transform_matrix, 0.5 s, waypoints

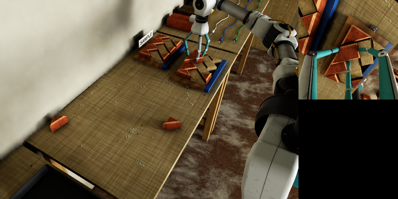R 552 -597 64, 0 0 -100, -99 -11 0, 60, tips 0 -42 200, 37 24 200, -20 12 202. Base. Camera 110 427 774, 43 -59 -69, -81 -59 0
matrix: 0.108 -0.994 -0.002 0.552 -0.994 -0.108 0.001 -0.597 -0.001 0.002 -1.000 0.064; gripper: 0.060; thumb: 0.000 -0.042 0.200; index: 0.037 0.024 0.200; middle: -0.020 0.012 0.202
base: 0.000 0.000 0.000

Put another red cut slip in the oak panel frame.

matrix: 0.108 -0.994 -0.002 0.553 -0.994 -0.108 0.000 -0.597 0.000 0.002 -1.000 0.059; gripper: 0.045; thumb: 0.000 -0.022 0.197; index: 0.021 0.011 0.197; middle: -0.003 -0.001 0.195
